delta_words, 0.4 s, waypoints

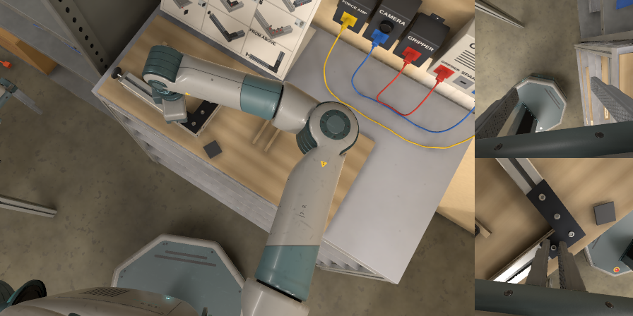R -132 950 348, 0 100 0, 13 0 -99, 16. L -480 827 257, 0 100 0, 56 0 83, 128. Base. Camera 1867, 1 97 24, 100 -1 0

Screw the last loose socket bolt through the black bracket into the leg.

R right 0 ccw 60 L right 0 B500500500
